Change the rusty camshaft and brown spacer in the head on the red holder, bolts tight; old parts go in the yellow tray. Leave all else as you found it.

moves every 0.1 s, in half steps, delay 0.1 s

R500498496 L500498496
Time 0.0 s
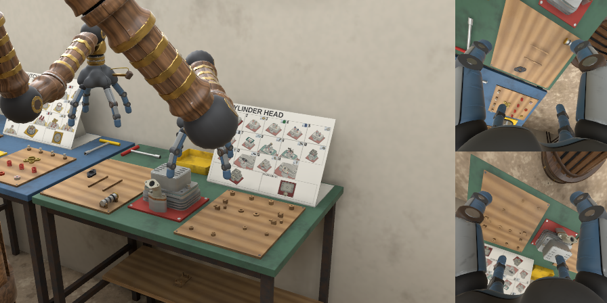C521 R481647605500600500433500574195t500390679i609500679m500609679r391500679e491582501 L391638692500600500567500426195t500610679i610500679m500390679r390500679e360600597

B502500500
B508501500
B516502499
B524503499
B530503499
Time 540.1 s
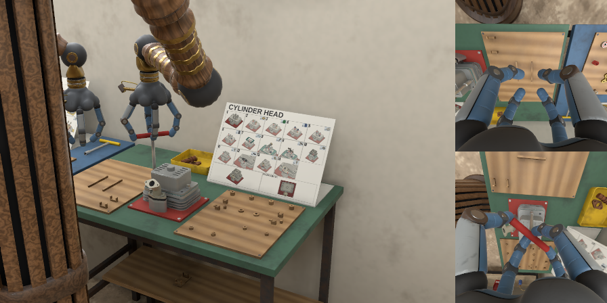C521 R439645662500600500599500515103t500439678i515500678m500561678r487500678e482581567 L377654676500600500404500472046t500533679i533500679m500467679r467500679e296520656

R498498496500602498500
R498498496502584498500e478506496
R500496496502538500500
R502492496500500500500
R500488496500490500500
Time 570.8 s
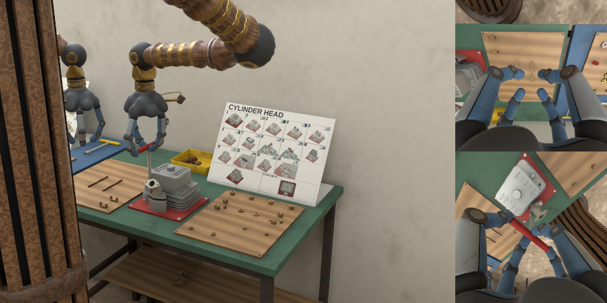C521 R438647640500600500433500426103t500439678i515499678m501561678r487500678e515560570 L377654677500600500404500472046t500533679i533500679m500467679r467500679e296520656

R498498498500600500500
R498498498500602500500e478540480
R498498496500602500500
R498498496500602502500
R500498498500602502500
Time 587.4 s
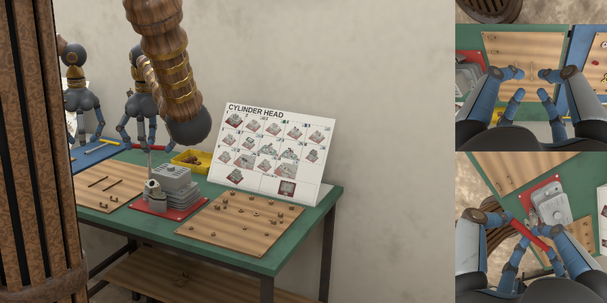C521 R438647640499600499593501463103t500439678i515499678m500561678r487500678e476598544 L377654677500600500404500472046t500533679i533500679m500467679r467500679e296520657

R500496496500528498500
R498494496500494498500
R500488498e510494510
R500486496502478500500e514492512
R500488496500438500500
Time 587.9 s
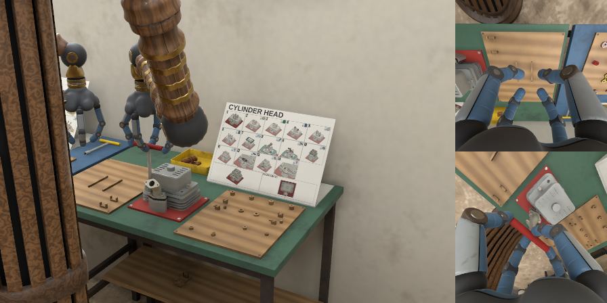C521 R438646640500600500591500459103t500439678i515499678m500561678r487500678e476598544 L377654677500600500404500472046t500533679i533500679m500467679r467500679e296520657

R500492498500408500500
R500496500500398500500
R500498498500396500500i466500474r533500475e536482519
R502496498500396500500
R502496498498396502500
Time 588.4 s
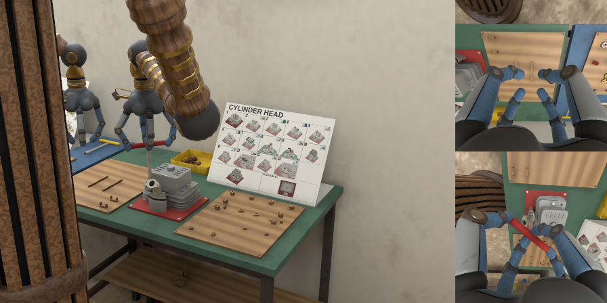C521 R438645640501600500586499551103t500439678i515499678m500561678r487500678e485594548 L377654677500600500404500472046t500533679i533500679m500467679r467500679e296520657

R500498498498396502500e538474525
R498498498500396502500
R498496498500396502500e540470527
R500496496500396500500
R500496498500396500500
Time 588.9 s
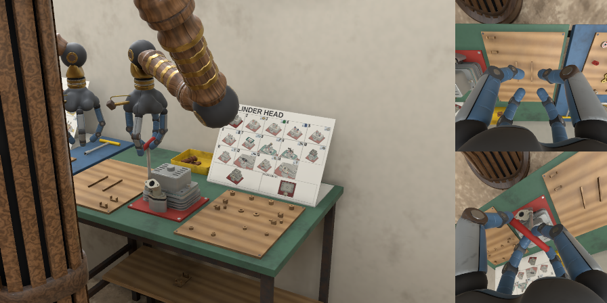C521 R438645640501600500502500600103t500439678i515499678m500561678r487500678e496587553 L377654676500600500404500472046t500533679i533500679m500467679r467500679e296520656

R500498496498396502500e538460531
R498496496498396502500
R500496498500396500500
R500496498500396500500e533454534
R500496496498396502500
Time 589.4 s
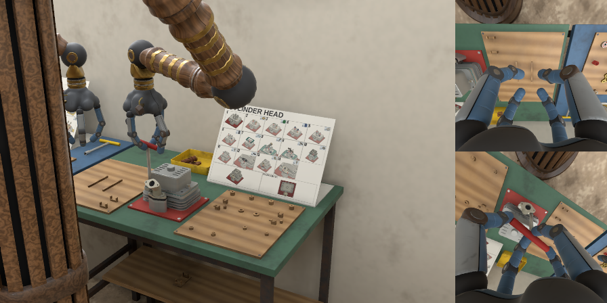C521 R438645640501600500416501555103t500439678i515499678m500561678r487500678e506576561 L377654677500600500404500472046t500533679i533500679m500467679r467500679e296520656

R500496496498396502500
R498498496500396502500e524452532
R500496496500396500500
R500496496500398500500
R500496496500400502500
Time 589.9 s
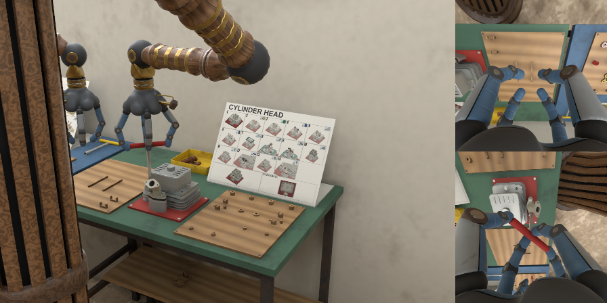C521 R438645640501600500409501459103t500439678i515499678m500561678r487500678e513564568 L377654676500600500404500472046t500533679i533500679m500467679r467500679e296520656

R500496496500400502500e514454528
R500496496500400500500
R500498496500402500500
R500498496500402500500
R502496498500408500500e504458524
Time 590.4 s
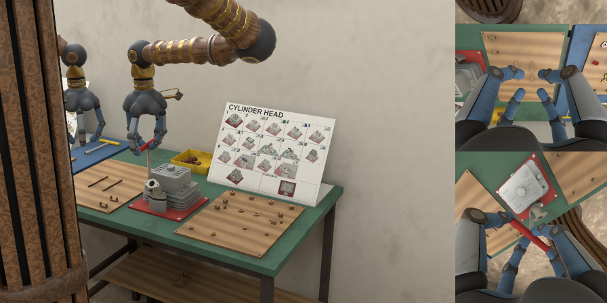C521 R438646639501600500482500402103t500439678i515499678m500561678r487500678e517552575 L377654677500600500404500472046t500533679i533500679m500467679r467500679e296520656

R502498498500444502500
R502502496500482502500
R500506494
R500508496
hold
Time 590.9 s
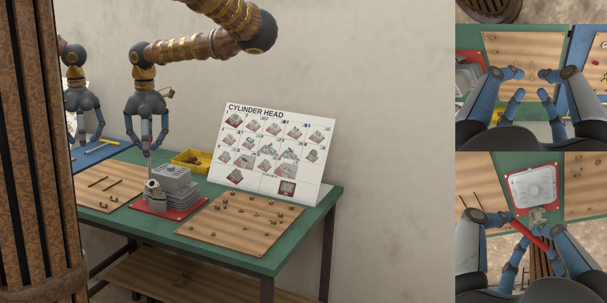C521 R438647639500600500508500400103t500439678i515499678m500561678r487500678e517549576 L377654676500600500404500472046t500533679i533500679m500467679r467500679e296520656

R500500498
hold
hold
R500498496500544500500
R498498496500586500500
R498498496500600500500e486538484
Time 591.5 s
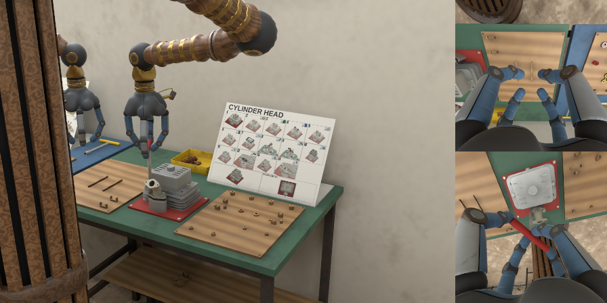C521 R438647640500600500484500401103t500439678i515499678m500561678r487500678e516554574 L377654677500600500404500472046t500533679i533500679m500467679r467500679e296520656

R498498496500602498500
R498500496500602498500
R498500498500600500500
R500498498500600500500e480540480
R500500496500600500500
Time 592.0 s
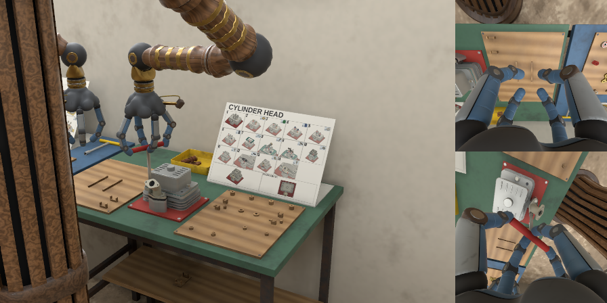C521 R438647640500600500409500458103t500439678i515499678m500561678r487500678e512565567 L377654676500600500404500472046t500533679i533500679m500467679r467500679e296520656

R500500496500602500500
R500498498500604500500e472540478
R500498498500606500500
R500498498500606500500
R500498496500606500500e464538477
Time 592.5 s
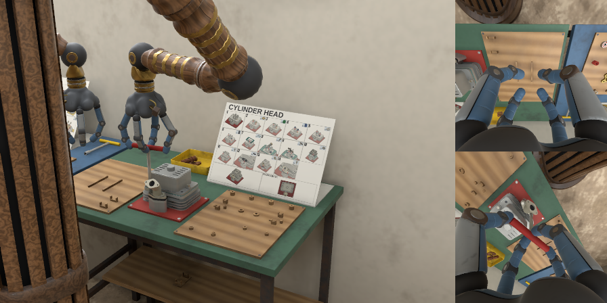C521 R438647640500600499416500554103t500439678i515499678m500561678r487500678e505578559 L377654677500600500404500472046t500533679i533500679m500467679r467500679e296520656

R500498496502606500500
R500498496502606498500
R500498496500606498500e460532483
R500500496500606500500
R500500496500604500500
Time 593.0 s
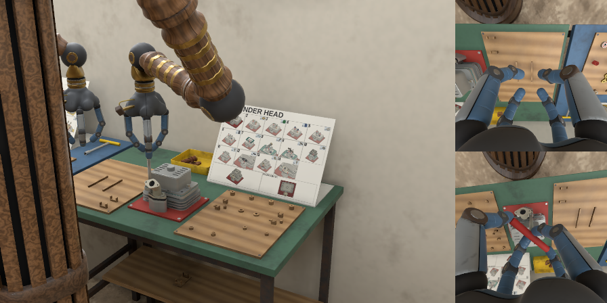C521 R438647640500600499503501600103t500439678i515499678m500561678r487500678e494588552 L377654676500600500404500472046t500533679i533500679m500467679r467500679e296520656

R500498496500604498500e460522485
R500498496500606498500
R498498496502606498500e464518487
R498498494500606498500
R500498496500604500500
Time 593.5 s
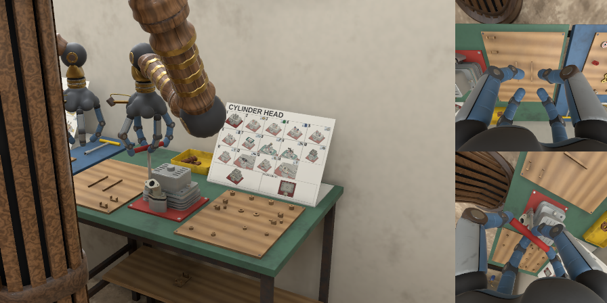C521 R438647640500600500587500549103t500439678i515499678m500561678r487500678e483595547 L377654676500600500404500472046t500533679i533500679m500467679r467500679e296520656

R500498496502602500500
R500498496502600498500e474508492
R498498496500600498500
R500498496500578500500m498459487
R500496496500528500500
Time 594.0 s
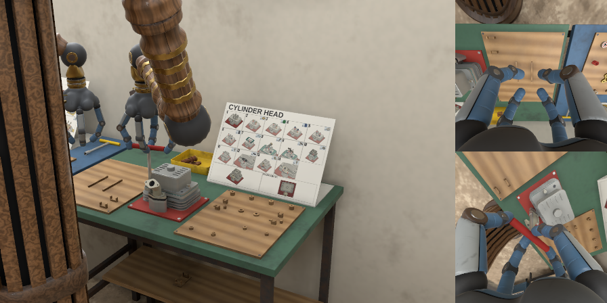C521 R438648640500600499590500456103t500439678i515499678m500561678r487500678e475598544 L377654676500600500404500472046t500533679i533500679m500467679r467500679e296520657

R500494496500494498500
R500488496
R500486496502478500500
R500488498500438500500
R500494498500408500500e532484522
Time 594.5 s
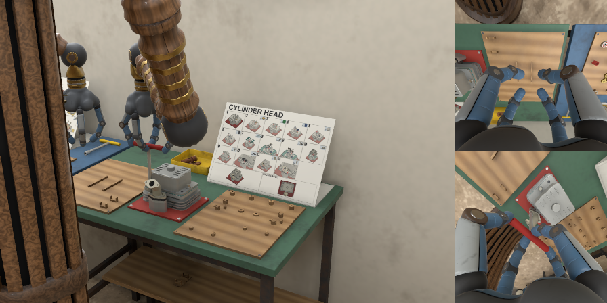C521 R438646639500600500594500465103t500439678i515499678m500561678r487500678e477597545 L377654677500600500404500472046t500533679i533500679m500467679r467500679e296520657

R502496500500398500500
R502496498500396500500
R500496498500396502500
R498498498498396502500e538476523
R500498498498396500500
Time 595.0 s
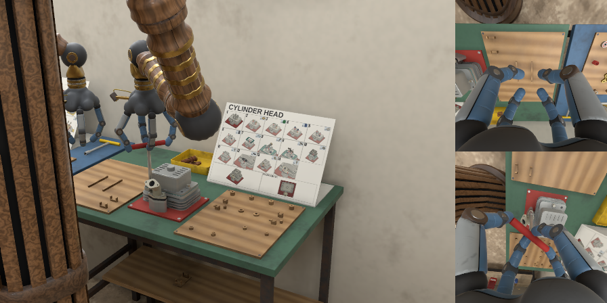C521 R438645640500600500580500560103t500439678i515499678m500561678r487500678e486593549 L377654677500600500404500472046t500533679i533500679m500467679r467500679e296520657

R500496498500396500500e540472527
R500496498500396502500i466500475m500459487
R500496496498396502500e540466527
R498498496498396500500
R500498498500396500500e538460531
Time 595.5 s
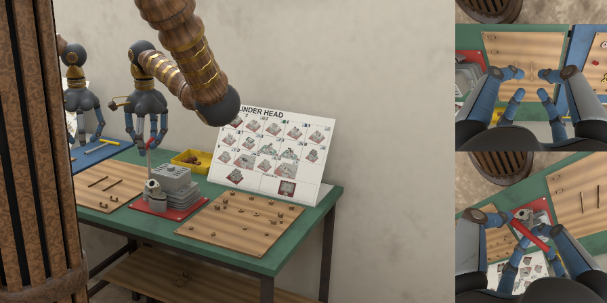C521 R438645640500600500492500600103t500439678i515499678m500561678r487500678e498585555 L377654677500600500404500472046t500533679i533500679m500467679r467500679e296520656

R498496498500396502500
R500494498500398502500
R500496496498396502500e533456534
R500496496498396500500
R500496498500396500500
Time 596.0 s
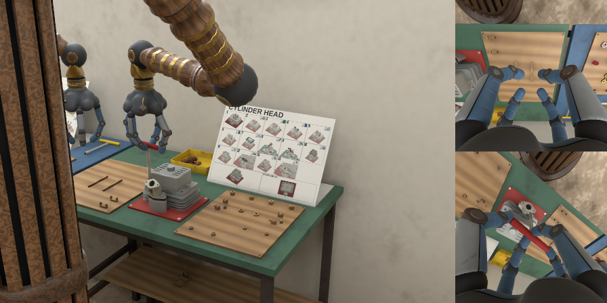C521 R438646640500600500411500546103t500439678i515499678m500561678r487500678e508574562 L377654676500600500404500472046t500533679i533500679m500467679r467500679e296520656

R498498496500396502500e524452532
R500498496500396502500
R502496496500398500500
R500496496498400500500
R500496496498400500500e512452530
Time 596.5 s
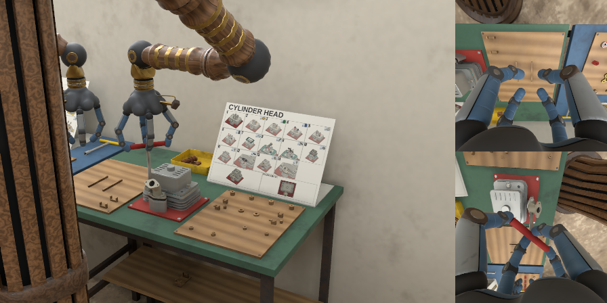C521 R438646640501600500413501450103t500439678i515499678m500561678r487500678e514561570 L377654676500600500404500472046t500533679i533500679m500467679r467500679e296520656

R500496496500400502500
R500496496500400502500
R500496496500400500500e506456526
R502496496500408500500
R502500496500444500500
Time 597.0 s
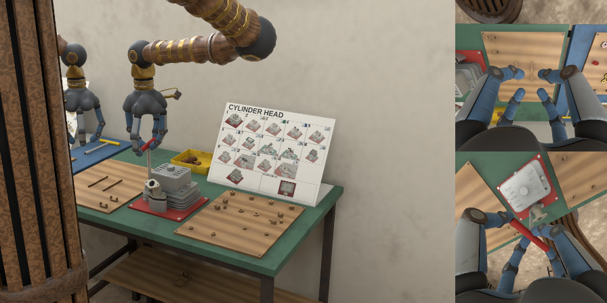C521 R438645639501600500492500400103t500439678i515499678m500561678r487500678e517550576 L377654676500600500404500472046t500533679i533500679m500467679r467500679e296520656

R500504498
R500506496500500502500
R500508496
hold
hold
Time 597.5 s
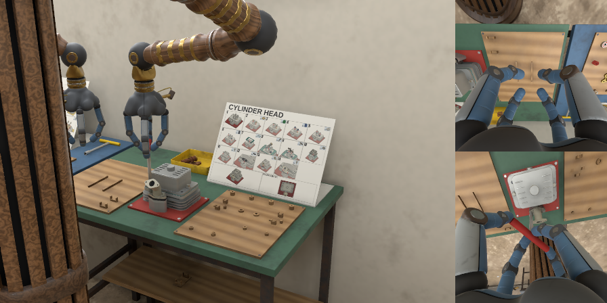C521 R438648639500600500507500400103t500439678i515499678m500561678r487500678e517550576 L377654676500600500404500472046t500533679i533500679m500467679r467500679e296520656

hold
R500498496500544500500
R498498496500586500500e490530486
R498498496500600500500
R500498498500602500500
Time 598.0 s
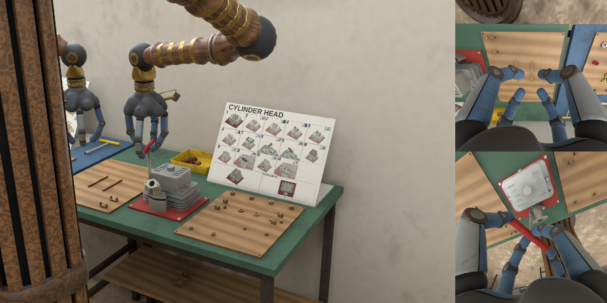C521 R438647640500600500466500406103t500439678i515499678m500561678r487500678e516556573 L377654677500600500404500472046t500533679i533500679m500467679r467500679e296520656

R500500496500602500500
R498500496498600498500e480538482
R498498496498600498500
R498498498500600500500
R498498498500602500500
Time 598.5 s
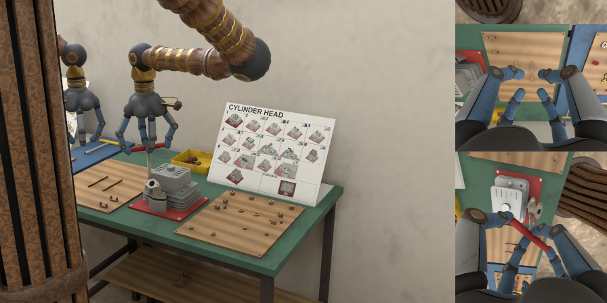C521 R438648640500600500403500476103t500439678i515499678m500561678r487500678e511568566 L377654676500600500404500472046t500533679i533500679m500467679r467500679e296520656

R500498498500604500500e472540478
R500500496500606500500
R500500496502606500500
R500498496502606500500e466538477
R500498498500606500500
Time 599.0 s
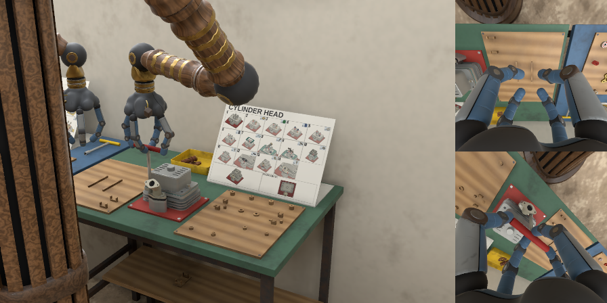C521 R438648640500600500429500570103t500439678i515499678m500561678r487500678e503580558 L377654676500600500404500472046t500533679i533500679m500467679r467500679e296520656

R500498498500606500500
R500498496500606498500
R500498496500604498500e462528483
R500500496500604498500
R500498496500606498500
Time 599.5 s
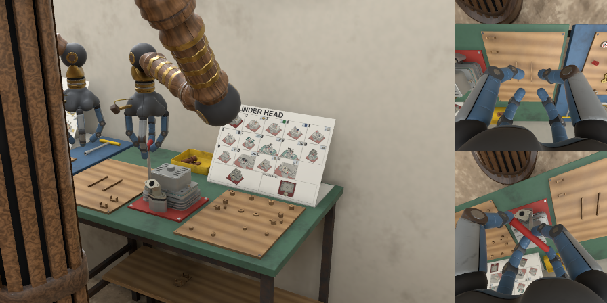C521 R438648640500600499523501597103t500439678i515500678m500561678r487500678e492590551 L377654677500600500404500472046t500533679i533500679m500467679r467500679e296520656

R500498494500606498500e462520485
R500498494502606498500
R498498496502606498500
R498498496500604500500e468512492
R500498496500602500500
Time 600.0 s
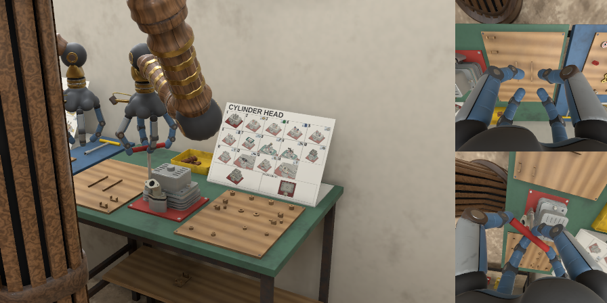C521 R438648640500600500595500530103t500439678i515500678m500561678r487500678e481596546 L377654676500600500404500472046t500533679i533500679m500467679r467500679e296520657

R500498496500600500500
R498498496500600498500
R498498496502576498500
R500496496502528498500
R500494496500496500500
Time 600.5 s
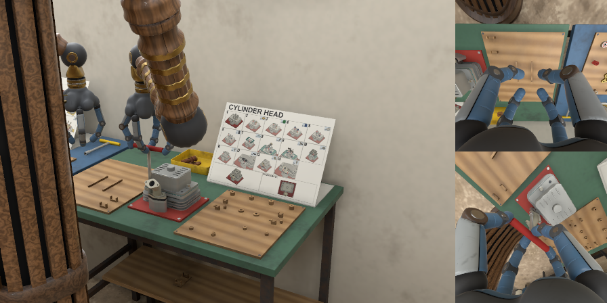C521 R438648640500600500587500450103t500439678i515499678m500561678r487500678e474598543 L377654677500600500404500472046t500533679i533500679m500467679r467500679e296520657

R502488498500492500500e510492512
R502486498500476500500e514492514
R500490498500438500500e520490514
R500494498500410500500e528486518
R500494498500398500500
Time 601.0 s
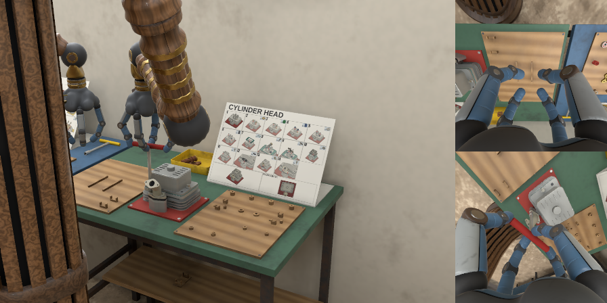C521 R438646640500600500599500483103t500439678i515499678m500561678r487500678e479596546 L377654677500600500404500472046t500533679i533500679m500467679r467500679e296520657

R500496496500396500500
R500496498500396502500e536480519
R500498498500396502500
R500498498500396500500
R498498498498396500500e540470529
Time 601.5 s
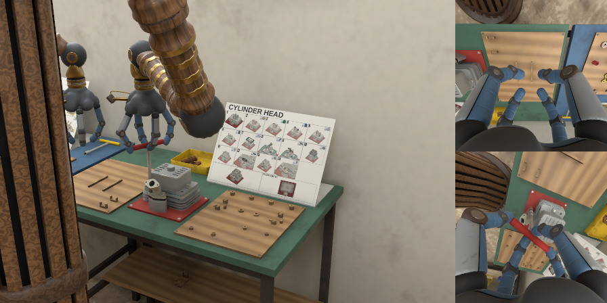C521 R438646640500600500567500574103t500439678i515499678m500561678r487500678e488592549 L377654676500600500404500472046t500533679i533500679m500467679r467500679e296520657

R500496498498396502500
R502496498500396502500
R498496498500396502500e538464529
R500496498500396500500
R500496496500396500500
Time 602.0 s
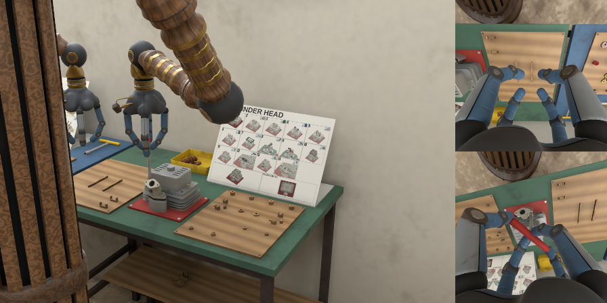C521 R438646640500600500472500596103t500439678i515500678m500561678r487500678e500583556 L377654677500600500404500472046t500533679i533500679m500467679r467500679e296520656

R498496496498396502500e535456533
R498496498498396500500
R500496498500396500500
R500496496500396502500e528452532
R500496496500396502500
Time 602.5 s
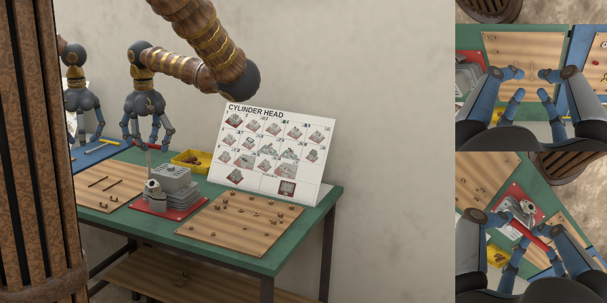C521 R438646640500600500404500528103t500439678i515500678m500561678r487500678e509571564 L377654677500600500404500472046t500533679i533500679m500467679r467500679e296520656

R500496496500396500500
R500498496500396500500
R500496496498398500500e516452532
R500496496498402500500
R500496498500402502500
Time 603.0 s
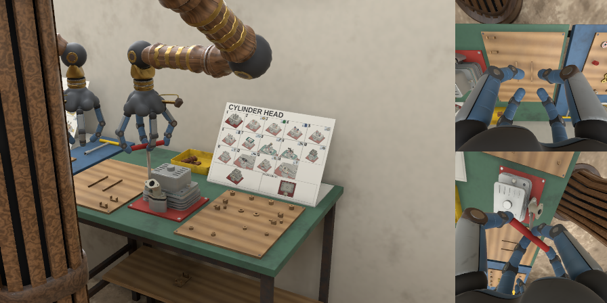C521 R438646640501600500425500434103t500439678i515500678m500561678r487500678e515559571 L377654676500600500404500472046t500533679i533500679m500467679r467500679e296520656

R500498496500400502500e508456526
R502496496500400500500
R502496496500408500500
R500500496500444502500
R500502498
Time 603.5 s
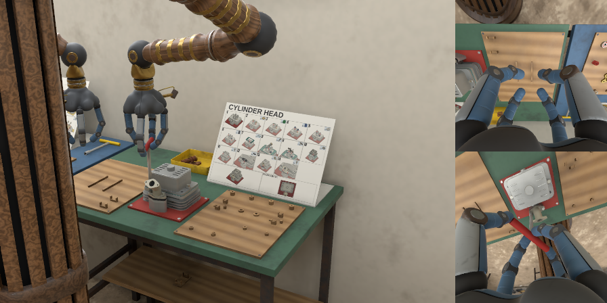C521 R438646639500600500505500400103t500439678i515500678m500561678r487500678e517549576 L377654677500600500404500472046t500533679i533500679m500467679r467500679e296520656

R502506498
R500508496
R500504496
hold
hold
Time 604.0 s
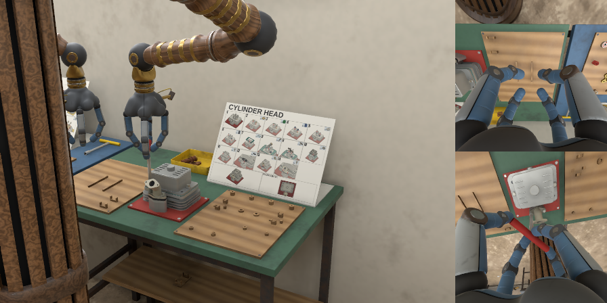C521 R438648639500600500507500400103t500439678i515500678m500561678r487500678e517550576 L377654676500600500404500472046t500533679i533500679m500467679r467500679e296520656

R500498496500542500500e492510498
R498498496500584500500
R498500496500598500500
R500500496500600500500
R500498496498602498500i465500474r532500476e482540482
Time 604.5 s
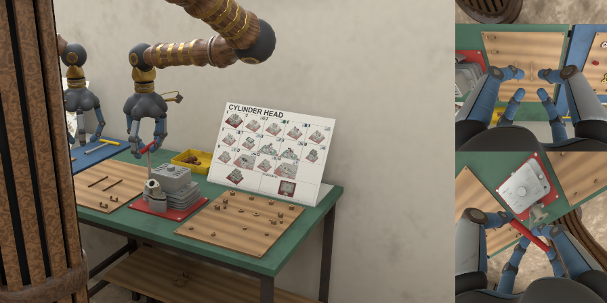C521 R438648640500600500449500414103t500439678i515499678m500561678r487500678e515559571 L377654676500600500404500472046t500533679i533500679m500467679r467500679e296520656

R498498496498602498500
R498500498500600500500
R498500498500600500500e478542478
R498498496500602500500
R500498496500602500500
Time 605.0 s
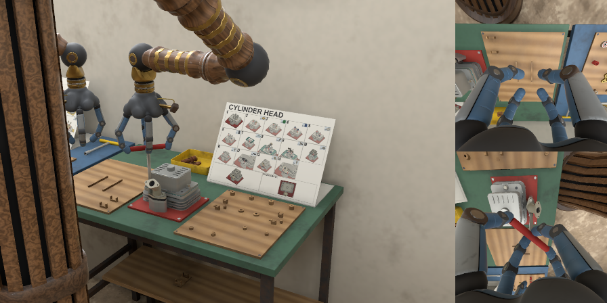C521 R438648640500600500400500495103t500439678i515499678m500561678r487500678e510571564 L377654676500600500404500472046t500533679i533500679m500467679r467500679e296520656

R500500498500602500500e470540476
R500500498500604500500
R500498496500606500500
R500498496500606500500e464538477
R500500496502606498500
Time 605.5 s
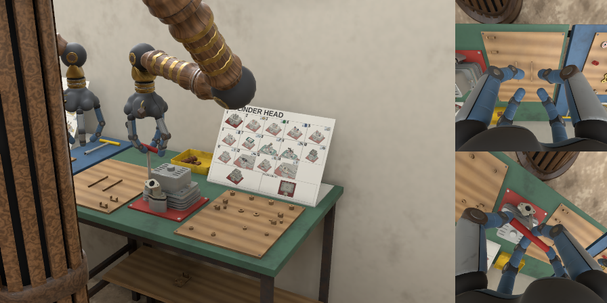C521 R438648640499600499443500582103t500439678i515500678m500561678r487500678e501582556 L377654676500600500404500472046t500533679i533500679m500467679r467500679e296520656

R500500496502606498500
R500498496500606498500e460528481
R500498496500606498500
R500498496500582500500
R500496496500532500500
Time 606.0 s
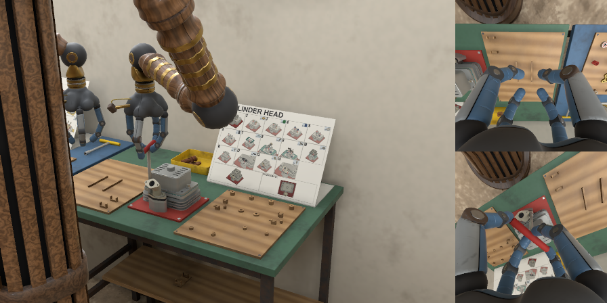C521 R438648640500600499538501592103t500439678i515500678m500561678r487500678e490591550 L377654677500600500404500472046t500533679i533500679m500467679r467500679e296520657

R500494496500496500500
R500488496
R500486496500478500500e514486516
R498488498500444500500e526476524
R498492498500418500500e532470528
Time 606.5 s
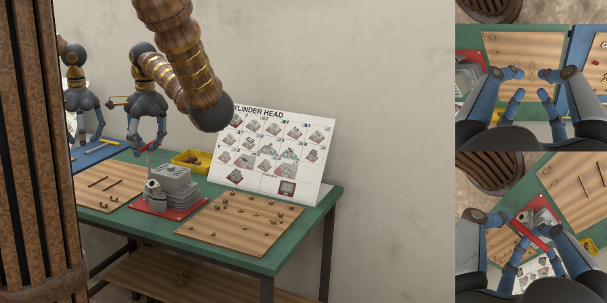C521 R438646640500600500531500595103t500439678i515500678m500561678r487500678e493589552 L377654676500600500404500472046t500533679i533500679m500467679r467500679e296520657

R500496498500408500500e534468527
R502498498500408500500
R500496498498410502500
R498496496498410502500e530462530
R498498496500408500500
